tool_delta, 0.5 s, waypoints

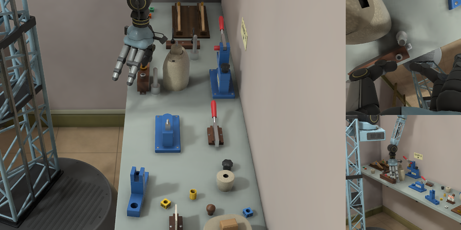R -108 1041 1642, -2 100 -3, -47 -4 -88, 28, tips 0 -27 158, 30 125 157, 0 25 160, -30 125 157. Base. Camera 1136, 1 61 79, 100 -1 0

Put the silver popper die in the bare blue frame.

R502487551503500501500t500500500i500500500m500499500r500500500 B500500500
